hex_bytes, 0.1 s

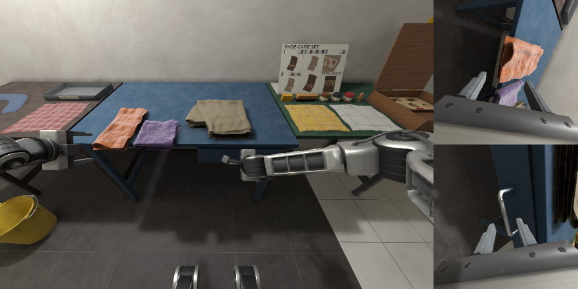R 114 505 386, 0 77 64, 0 -64 77, 44. L -463 375 359, 0 67 74, 0 -74 67, 80. Base. Head 0 45. Camera 1245, 0 71 71, 100 0 0

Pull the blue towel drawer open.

7FB8018438008008009A6800800800800800800463800800800800800
